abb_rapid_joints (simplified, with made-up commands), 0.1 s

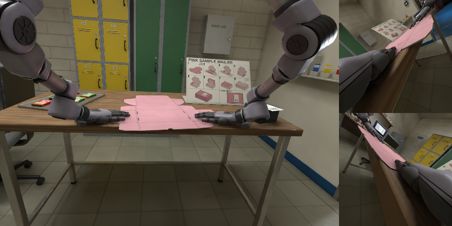R joints -35 32 83 122 -47 -121, 170 -302 749, 26 32 -91, 56 72 41, 30, tips 56 104 74, 30 143 97, 5 154 101, -20 145 97, -44 121 87. L joints -38 12 97 92 -41 -107, 174 156 748, 27 -31 -91, -58 70 -41, 31, tips 56 -104 74, 30 -144 96, 5 -155 101, -20 -145 97, -44 -121 87. Torso joints 585. Base. Camera -554 14 1097, 93 -14 -33, -13 -99 6
T_ROB_R: MoveAbsJ [-35.0,32.4,82.6,122.0,-47.4,-121.3], v10, fine, tool0;
T_ROB_R: g_MoveTo 29.7;
T_ROB_R: Set_thumb [55.7,103.7,74.4];
T_ROB_R: Set_index [30.3,143.1,96.5];
T_ROB_R: Set_middle [5.0,153.7,101.3];
T_ROB_R: Set_ring [-20.1,144.7,97.3];
T_ROB_R: Set_little [-44.1,121.2,86.7];
T_ROB_L: MoveAbsJ [-38.3,11.8,96.7,91.6,-41.4,-106.6], v10, fine, tool0;
T_ROB_L: g_MoveTo 30.6;
T_ROB_L: Set_thumb [55.8,-103.7,74.4];
T_ROB_L: Set_index [30.4,-144.1,96.0];
T_ROB_L: Set_middle [5.0,-154.5,100.9];
T_ROB_L: Set_ring [-20.2,-145.4,97.0];
T_ROB_L: Set_little [-44.1,-121.2,86.7];
Set_torso [584.6];
Set_base [0.0,0.0,0.0];

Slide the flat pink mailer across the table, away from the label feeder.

T_ROB_R: MoveAbsJ [-35.3,32.5,83.4,120.0,-46.4,-119.8], v300, fine, tool0;
T_ROB_R: g_MoveTo 14.9;
T_ROB_R: Set_thumb [56.0,103.3,74.7];
T_ROB_R: Set_index [29.3,139.1,101.5];
T_ROB_R: Set_middle [5.0,149.8,106.1];
T_ROB_R: Set_ring [-20.2,143.2,99.5];
T_ROB_R: Set_little [-44.1,122.2,84.7];
T_ROB_L: MoveAbsJ [-38.2,11.1,96.8,89.2,-41.4,-104.8], v300, fine, tool0;
T_ROB_L: g_MoveTo 26.9;
T_ROB_L: Set_thumb [56.1,-103.3,74.7];
T_ROB_L: Set_index [30.4,-141.1,99.5];
T_ROB_L: Set_middle [5.0,-149.5,105.9];
T_ROB_L: Set_ring [-20.1,-142.9,98.8];
T_ROB_L: Set_little [-44.1,-122.1,83.8];
Set_base [-12.5,32.5,-1.2];
